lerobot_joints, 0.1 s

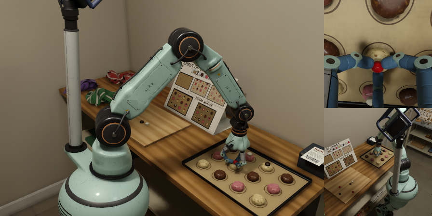R joints 26 33 107 6 34 -100, 415 -212 23, -1 1 -100, 36 93 1, 14, tips 0 -16 132, 12 7 132, -13 7 132. Torso joints 289. Base. Camera -448 -835 797, 55 71 -44, 78 -62 -2
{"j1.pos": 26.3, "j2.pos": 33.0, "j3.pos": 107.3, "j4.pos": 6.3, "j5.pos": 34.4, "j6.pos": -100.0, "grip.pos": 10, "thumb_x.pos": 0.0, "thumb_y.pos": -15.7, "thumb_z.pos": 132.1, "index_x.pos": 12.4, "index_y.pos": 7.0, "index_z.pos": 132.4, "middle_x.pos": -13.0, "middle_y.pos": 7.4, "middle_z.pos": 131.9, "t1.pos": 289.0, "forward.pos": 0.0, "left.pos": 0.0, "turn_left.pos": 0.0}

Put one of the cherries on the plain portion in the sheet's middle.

{"j1.pos": 26.2, "j2.pos": 33.0, "j3.pos": 107.4, "j4.pos": 6.1, "j5.pos": 34.2, "j6.pos": -99.7, "grip.pos": 8, "thumb_x.pos": 0.0, "thumb_y.pos": -15.7, "thumb_z.pos": 131.6, "index_x.pos": 12.4, "index_y.pos": 7.0, "index_z.pos": 131.9, "middle_x.pos": -13.1, "middle_y.pos": 7.4, "middle_z.pos": 131.5, "t1.pos": 289.0, "forward.pos": 0.0, "left.pos": -0.1, "turn_left.pos": 0.0}
